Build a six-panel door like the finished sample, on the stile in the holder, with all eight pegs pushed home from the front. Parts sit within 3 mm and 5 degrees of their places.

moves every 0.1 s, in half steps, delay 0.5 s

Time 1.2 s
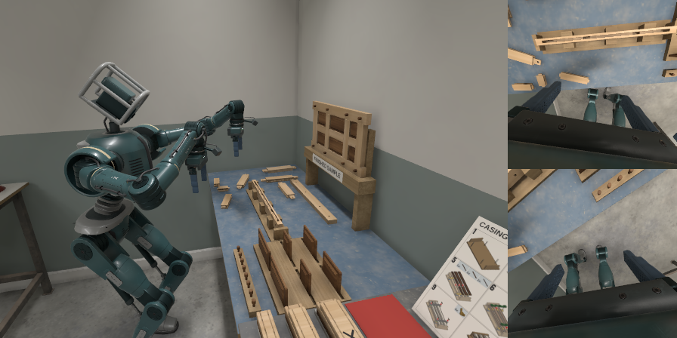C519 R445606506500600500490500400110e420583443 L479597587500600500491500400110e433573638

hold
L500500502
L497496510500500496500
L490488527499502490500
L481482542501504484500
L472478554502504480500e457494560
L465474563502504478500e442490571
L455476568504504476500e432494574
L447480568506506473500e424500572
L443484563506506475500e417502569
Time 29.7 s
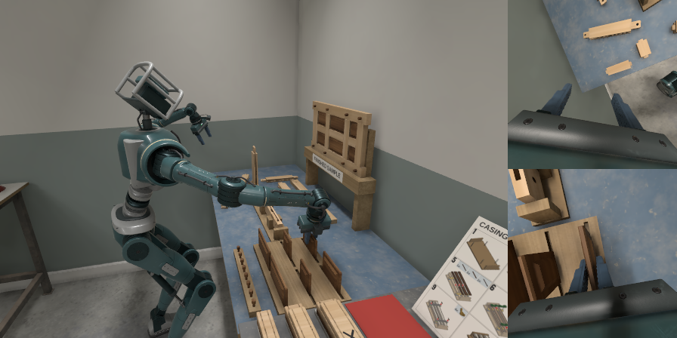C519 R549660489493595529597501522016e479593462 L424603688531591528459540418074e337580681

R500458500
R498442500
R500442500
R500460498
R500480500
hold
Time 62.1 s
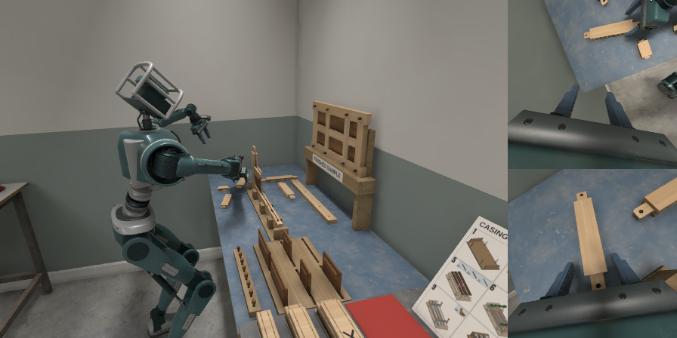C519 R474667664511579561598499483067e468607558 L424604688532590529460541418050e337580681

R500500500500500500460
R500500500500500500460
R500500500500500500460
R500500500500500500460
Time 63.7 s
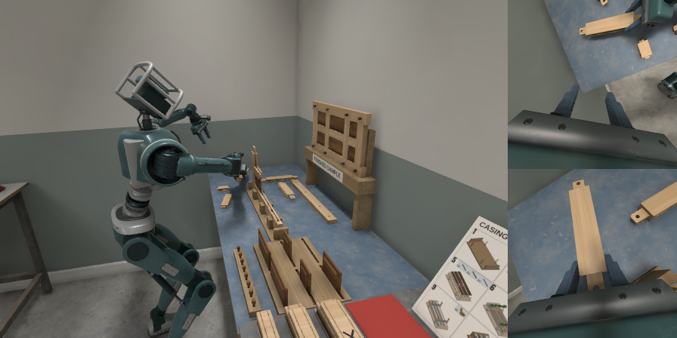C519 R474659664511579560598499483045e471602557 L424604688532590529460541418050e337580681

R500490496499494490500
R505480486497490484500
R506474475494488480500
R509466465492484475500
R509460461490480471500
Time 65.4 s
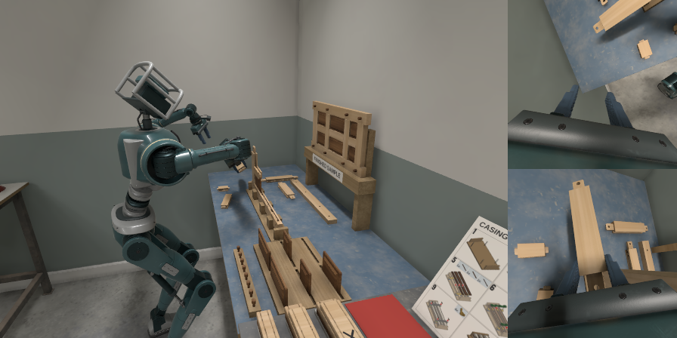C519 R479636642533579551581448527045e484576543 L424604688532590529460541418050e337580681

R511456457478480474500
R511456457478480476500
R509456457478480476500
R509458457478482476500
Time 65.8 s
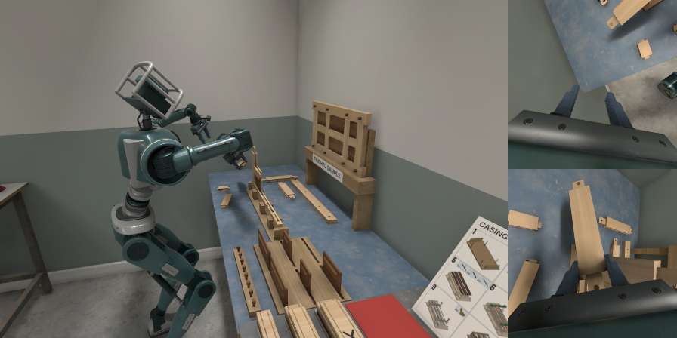C519 R481627633542578546564438546045e485566539 L424604688532590529460541418050e337580681

R509456457476482476500
R509456457474482478500
R510456455474482478500
R510456455474482478500
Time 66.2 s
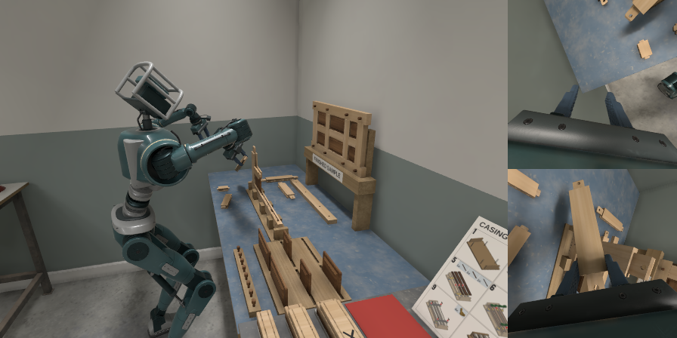C519 R483618624550576541544437564045e484555534 L424604688532590529460541418050e337580681

R508456455474482478500
R508454455472482478500
R510454455472482478500e481458469
R510454455472484480500
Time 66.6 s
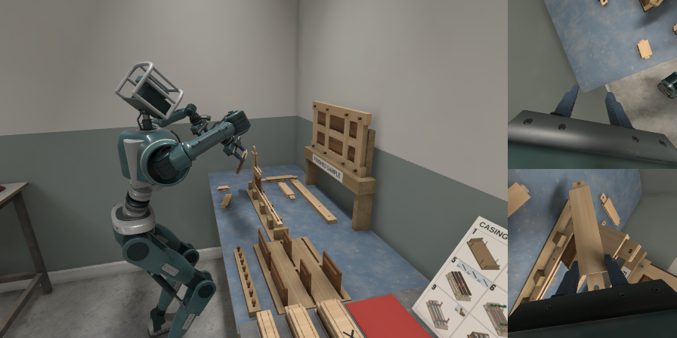C519 R485608615558574534524444580045e482547528 L424604688532590529460541418050e337580681

R508456455470484480500
R510456455470484482500
R511456457470484482500
R513458461470486482500
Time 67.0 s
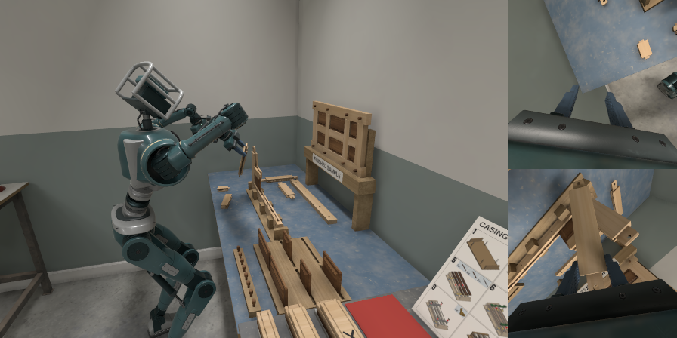C519 R487599605565570529504459591045e479538522 L424604688532590529460540418050e337580681

R514470473473488484500
R515484487479490490500
R516496501487494493500
R517506509
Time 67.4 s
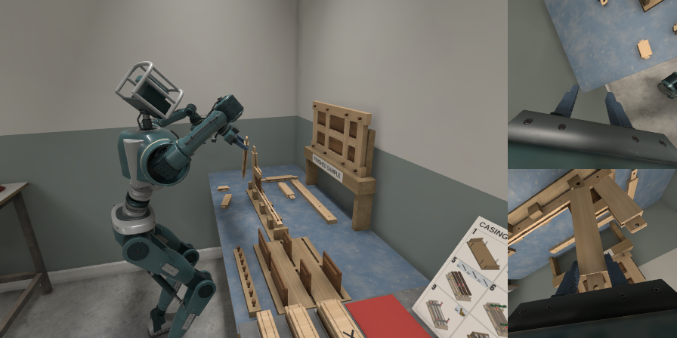C519 R489590596571566522488480597045e476532515 L424604688532590529460540418050e337580681

R513508511498500498500
hold
R500500502
R500500502
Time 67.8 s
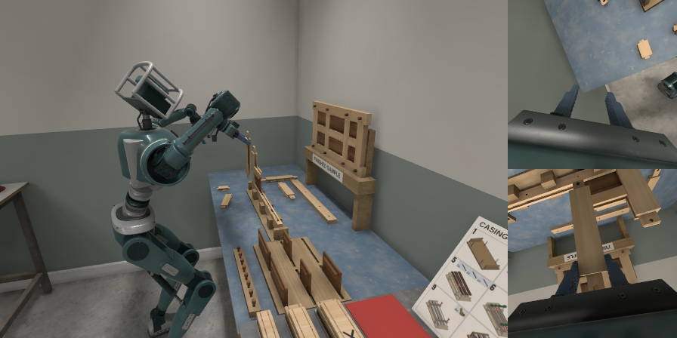C519 R492584591576563517479499598045e474530513 L424604688532590529460541418050e337580681

hold
hold
hold
R523502506
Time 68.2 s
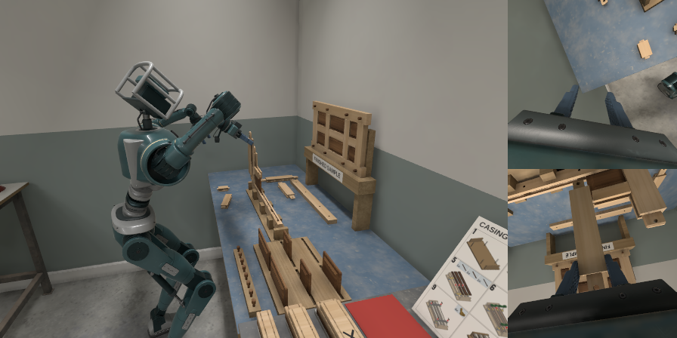C519 R494585592577562516478501598045e474531514 L424604688532590529460541418050e337580681

R545504512e508510499
R559506513e510514499
R553506514498500500500e510514501
R533506509e508510503
R512510503
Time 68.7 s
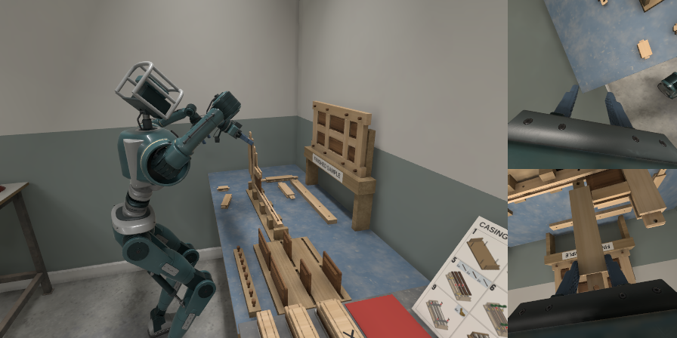C519 R495585593577562517478501598045e475531515 L424604688532590529460541418050e337580681

R500512500
R498516500
R500518502
R500518500
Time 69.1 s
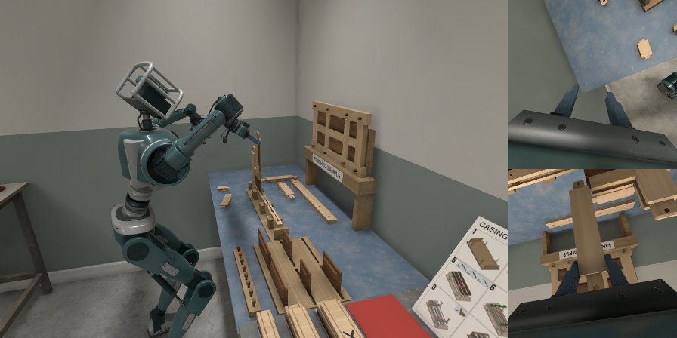C519 R506587596577562516479502598045e477534515 L424604688532590529460541418050e337580681

hold
hold
hold
R500504500
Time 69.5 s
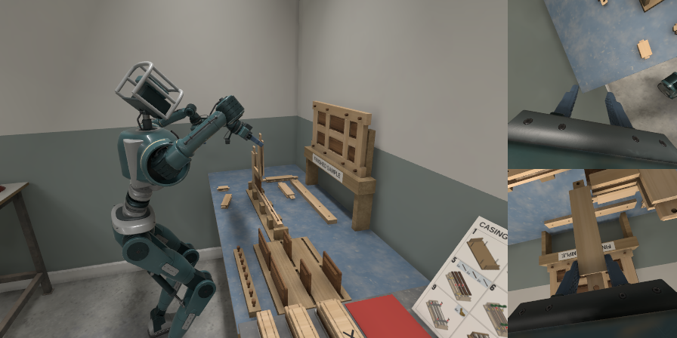C519 R506590596577562516478502598045e478535516 L424604688532590529460541418050e337580681

R500516502
R500550504
R500576506
R498564504
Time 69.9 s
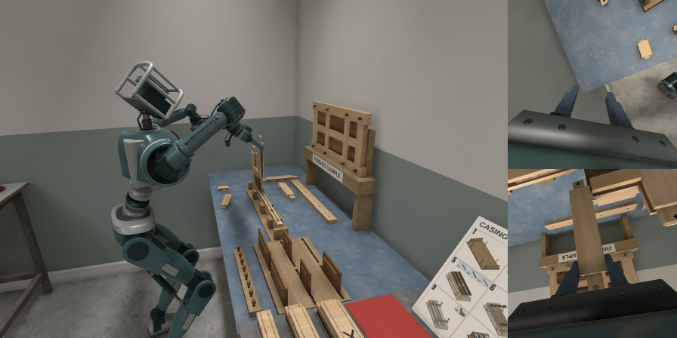C519 R506592596577562516478502598045e478536516 L424604688532590529460541418050e337580681

R498534502
R498518500
R500518500e500502506
R500520500
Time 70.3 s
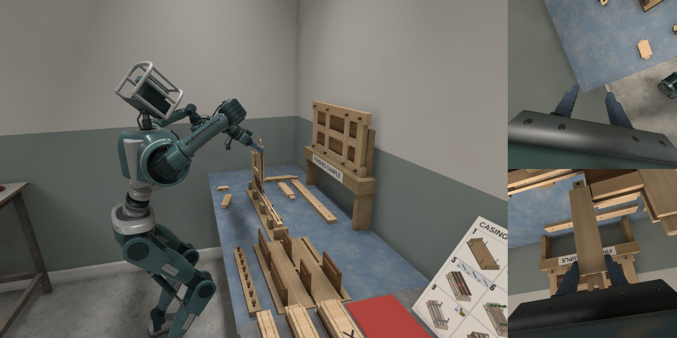C519 R507601597577562516478502598045e480540519 L424604688532590529460541418050e337580681

R500520500
R500528500
R500534500
R500530500
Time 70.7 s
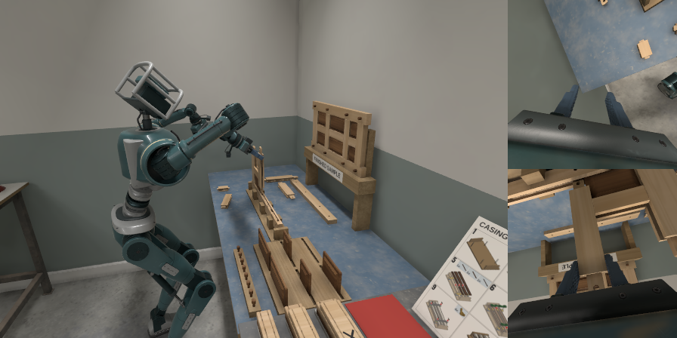C519 R506607597577562516478502598045e481542521 L424604688532590529460541418050e337580681

R500518500
hold
R500506500
hold
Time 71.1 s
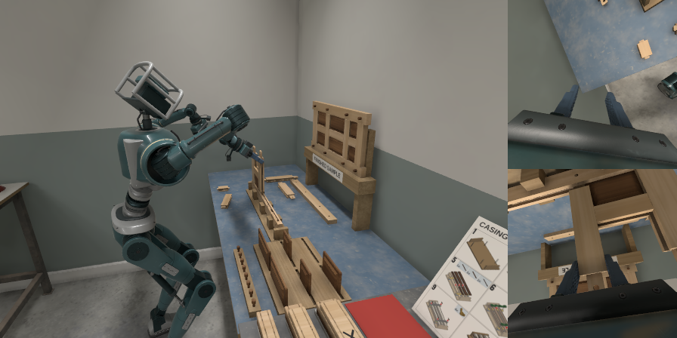C519 R506613597577562516478502598045e482545523 L424604688532590529460541418050e337580681

hold
R500504500500500502514
R500502500
R502498500500500500500
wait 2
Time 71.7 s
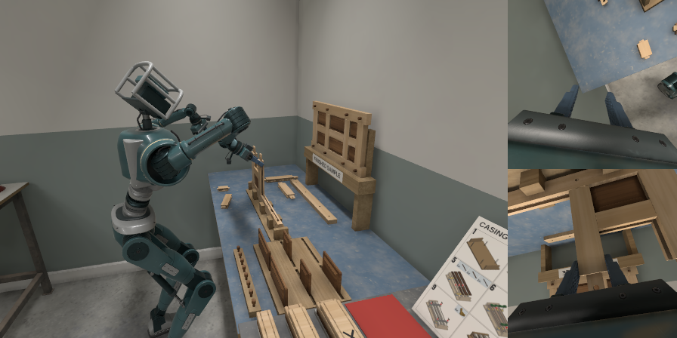C519 R506615597577562516478502598045e483546524 L424604688532590529460541418050e337580681

hold
R478484496
R457468487502500502500
R448462472509504507500
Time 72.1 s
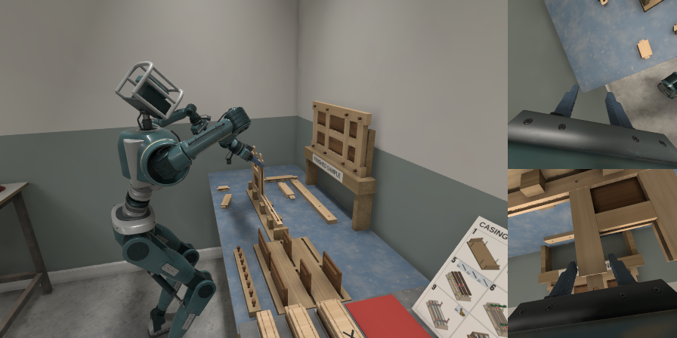C519 R506615597577562516478502598059e483546524 L424604688532590529460541418050e337580681

R452470454515510513500e494476450
R469490434520514518500
R488506425522516522479
R501518418524518524500
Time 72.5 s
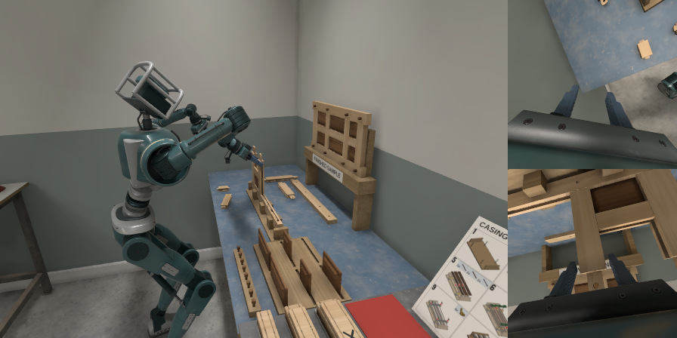C519 R502612596576563516478501598059e482543523 L424604688532590529460541418050e337580681

R505522417524520524500
R505524417522520524500
R505524419520520524500
R505524419520522524500e483542389
